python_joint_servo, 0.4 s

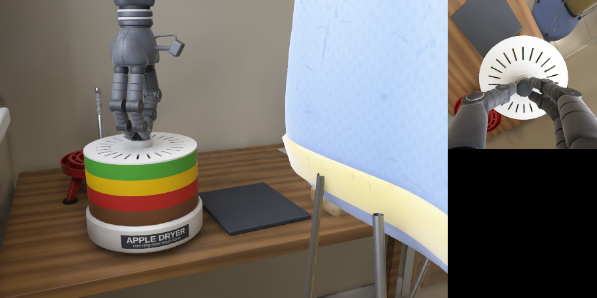R joints 107 3 -113 106 -65 11 54, 625 162 215, 0 0 -100, -74 67 0, 20, tips 0 -21 176, 15 20 177, -15 23 178. Torso joints 768. Base. Camera -141 389 400, 85 -44 -28, -46 -89 0
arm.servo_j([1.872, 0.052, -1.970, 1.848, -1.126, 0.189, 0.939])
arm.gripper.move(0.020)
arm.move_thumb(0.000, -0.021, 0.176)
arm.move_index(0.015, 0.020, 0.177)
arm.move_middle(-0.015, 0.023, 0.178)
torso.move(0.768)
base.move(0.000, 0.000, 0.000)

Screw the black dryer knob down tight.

arm.servo_j([1.836, 0.067, -1.928, 1.844, -1.171, 0.161, 1.264])
arm.gripper.move(0.006)
arm.move_thumb(0.000, -0.003, 0.169)
arm.move_index(0.015, 0.009, 0.173)
arm.move_middle(-0.015, 0.009, 0.173)
